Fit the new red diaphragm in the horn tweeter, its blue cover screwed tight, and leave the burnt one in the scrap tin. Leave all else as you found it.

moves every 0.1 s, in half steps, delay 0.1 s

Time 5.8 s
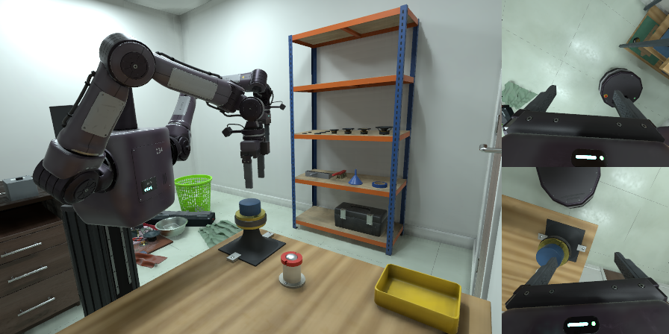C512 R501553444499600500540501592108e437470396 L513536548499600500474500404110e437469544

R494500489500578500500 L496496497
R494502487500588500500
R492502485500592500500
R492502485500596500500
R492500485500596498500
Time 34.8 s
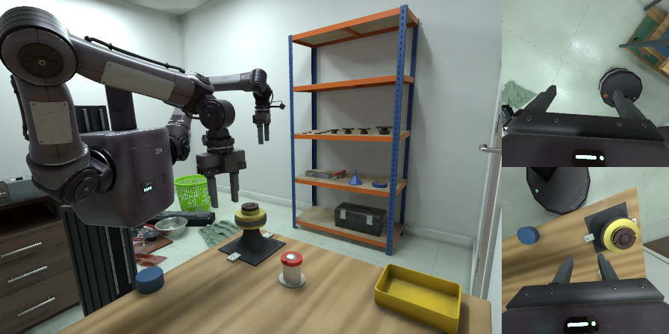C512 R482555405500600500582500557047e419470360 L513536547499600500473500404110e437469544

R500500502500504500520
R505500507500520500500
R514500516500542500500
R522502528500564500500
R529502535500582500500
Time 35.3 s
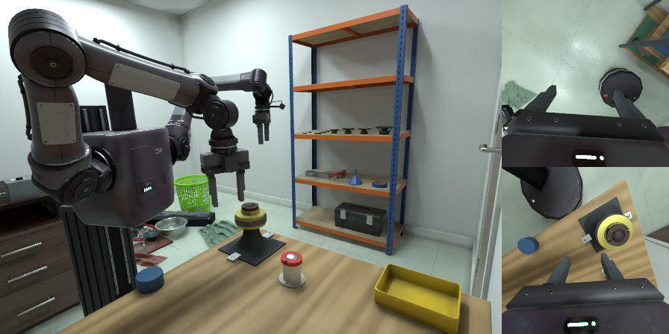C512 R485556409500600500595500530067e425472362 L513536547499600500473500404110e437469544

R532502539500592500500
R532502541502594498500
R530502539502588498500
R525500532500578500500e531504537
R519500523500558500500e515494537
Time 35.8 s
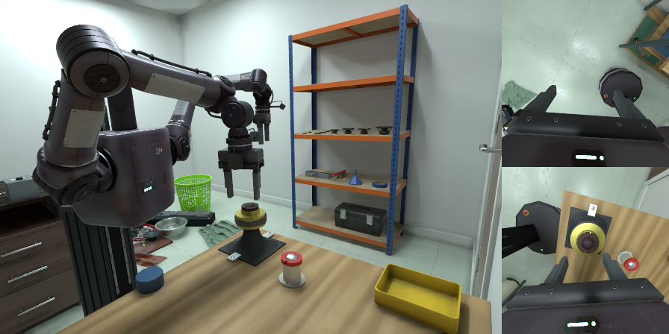C512 R493556419500600500590500456067e435476367 L513536547499600500474500404110e437469544

R512500514500538498500e509498522
R503500507500518500500
hold
hold
hold
hold
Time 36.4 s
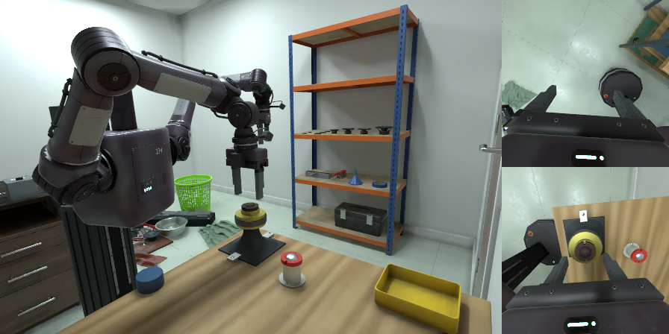C512 R496557422500600500577500436067e438475373 L513536547499600500473500404110e437469544

R498516498500500498496
R498532498
R500534500
R500528500502498500500
R498518500
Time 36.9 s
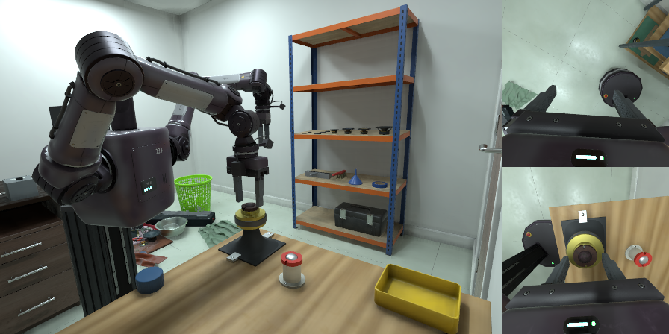C512 R496564422500600500577500436063e440478371 L513536547499600500473500404110e437469544

R496508499
hold
hold
R498498498500500500479
hold
hold
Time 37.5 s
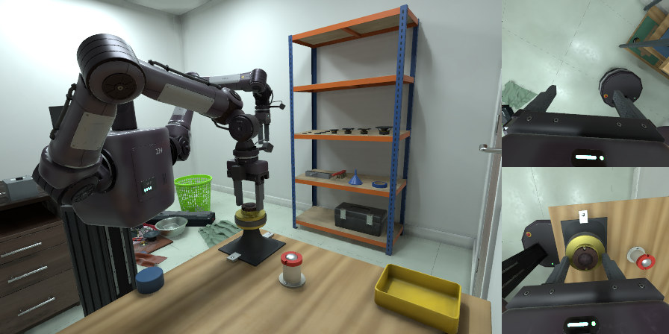C512 R496565422500600500577500436063e441478371 L513536547499600500474500404110e437469544

hold
hold
hold
hold
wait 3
R498480500
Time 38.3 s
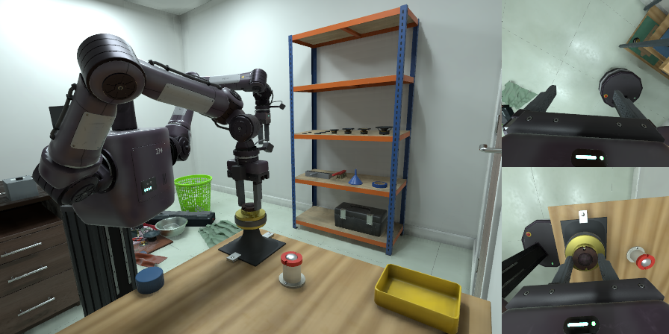C512 R496565422500600500577500436048e441478371 L513536547499600500473500404110e437469544

R501462496
R515462484499500496500
R535476471497500491500
R560492455498500488500
R578504441497500483500
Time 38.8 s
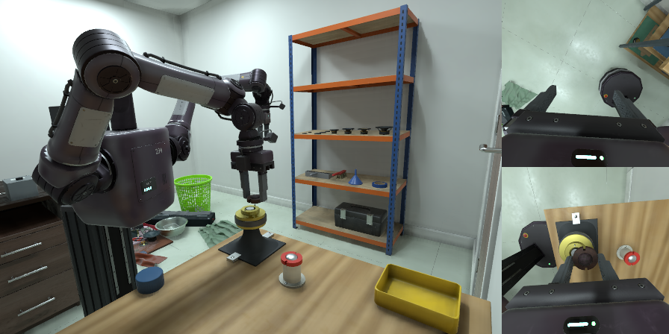C512 R504558416506600499577495436048e439476372 L513536547499600500474500404110e437469544

R585510434497500479500
R587510433497500479500
R587508433497500479500 L496498499
R587508435495500479500
R587508435495500479500
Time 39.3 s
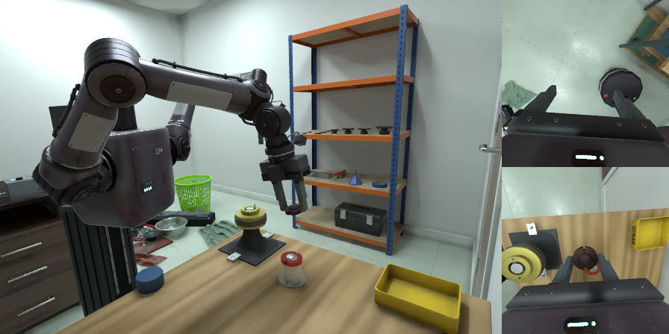C512 R529561399523597496575480437048e443481370 L513536547499600500473500404110e437469544

R589510435497500479500e530540488
R589512435497500477500e535552481
R587516433495502477500e533552485
R585520432495502479500e535556493
R585524436497500481500e540562504
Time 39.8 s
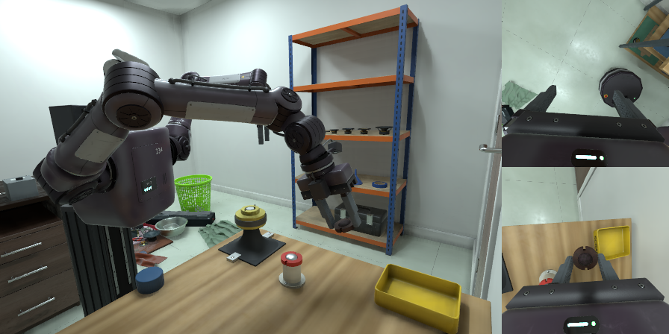C512 R551564382539592493570465437048e450490368 L513536547499600500473500404110e437469545

R582532440498500486500e541572512
R580536440498500486500e545574525
R573538445496500485500e543578533
R563534449496500487500
R544526462500500490500
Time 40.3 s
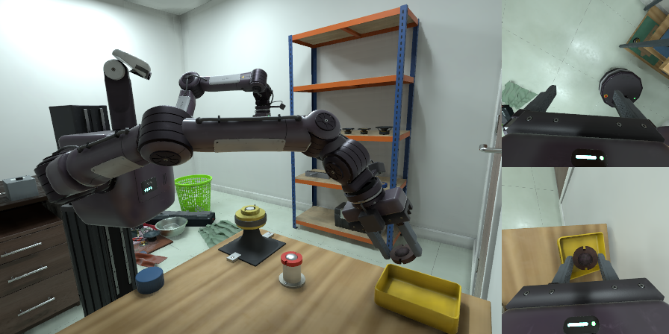C512 R575575365551585491564455438048e463512374 L513536547499600500474500404110e437469545

R530516478499500492500
R511506492
R500500500
hold
hold
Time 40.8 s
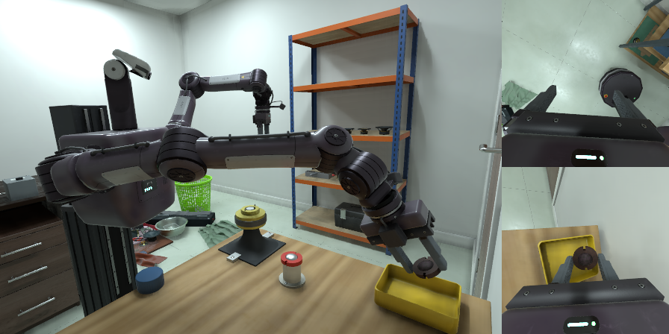C512 R580577362554584490563452439048e465519380 L513536547499600500473500404110e437469545

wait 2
R492500501
R490500500
hold
R492498499
hold
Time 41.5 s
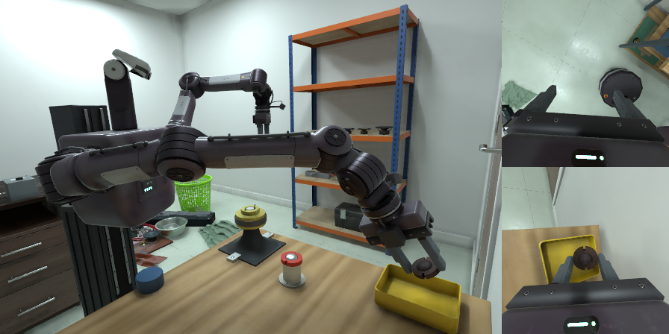C512 R579577362554584490563452439048e465518379 L513536547499600500474500404110e437469545

hold
R490512500
R488526500
R488536498
R488540500
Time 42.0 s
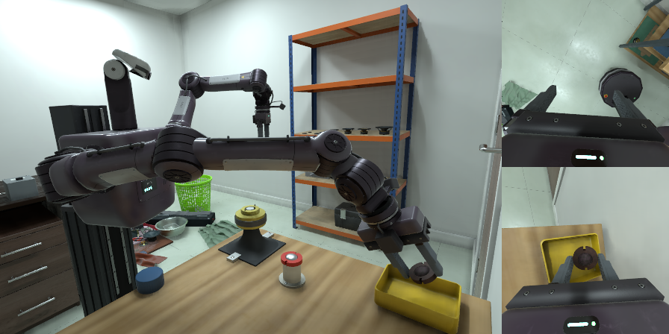C512 R578582363554584490563452439048e464519375 L513536547499600500474500404110e437469545

R490532500
R492522501
R494514501
R494508499500500500514
R494502499500500500509
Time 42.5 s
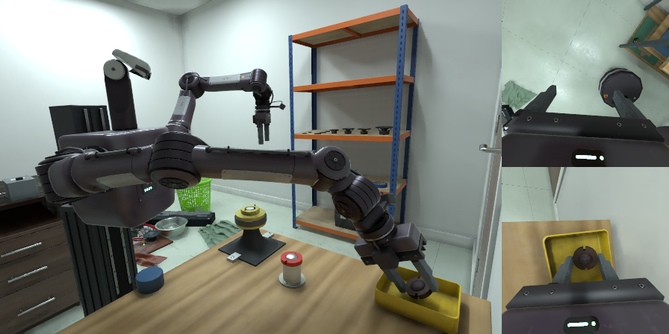C512 R578588363554584490563452439048e464520373 L513536548499600500474500404110e437469545

hold
hold
hold
hold
hold
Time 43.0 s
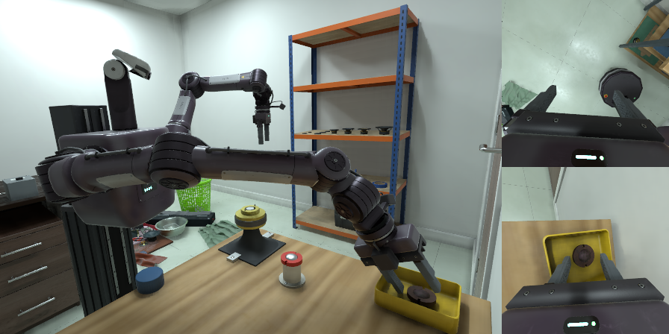C512 R577588363554584490563452439057e464520373 L513536547499600500473500404110e437469545

hold
hold
R496498499
hold
R496498497
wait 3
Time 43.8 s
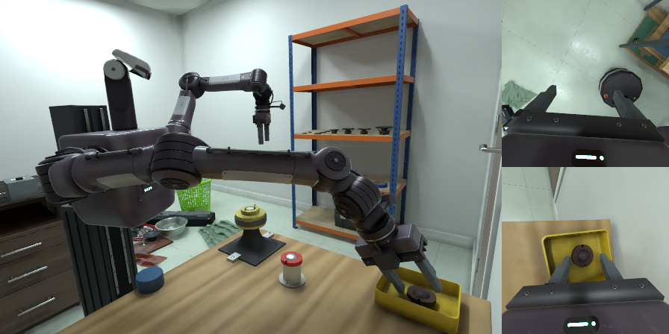C512 R578588363554584490563452439057e464521374 L513536547499600500474500404110e437469545

R494480501
R490456500
R486432500
R477422503502500502512
R451436513502500510500
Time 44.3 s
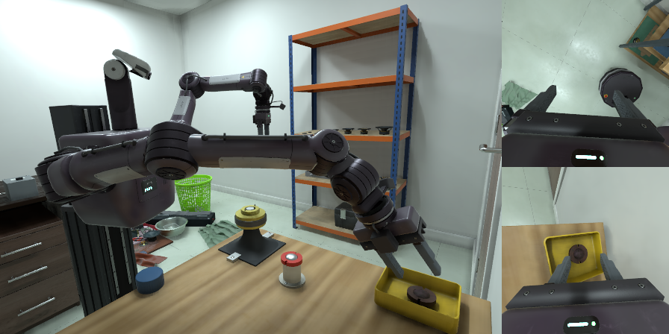C512 R576575363554584491563453438057e462513372 L513536547499600500474500404110e437469545

R421464524505500521500
R402488531506500527500
R395504534506500529500
R393510536505500531500
R391510536507500533500
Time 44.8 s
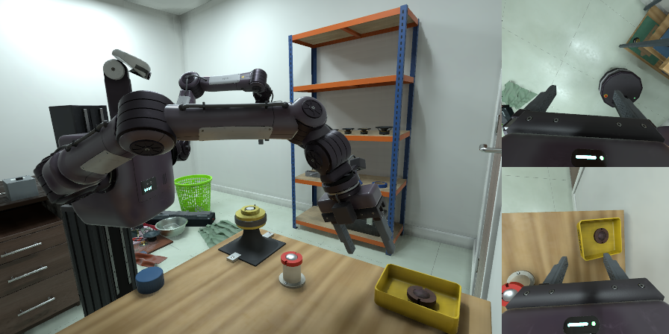C512 R551571372533594494572471437069e454501364 L513536547499600500474500404110e437469545

R391510536507500531500
R394510534505500531500e485480494
R402508533506500529500e487474504
R413506529506500525500e489474506
R434506522505500521500e493482507
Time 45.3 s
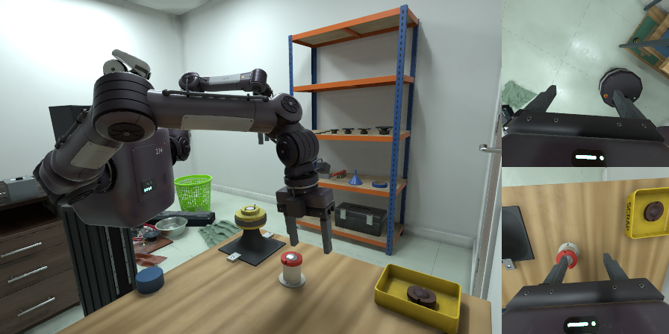C512 R525573381507600499577494436069e448494360 L513536548499600500474500404110e437469544

R455504513502500514500e498488510
R477502505e501494508
hold
hold
hold
hold
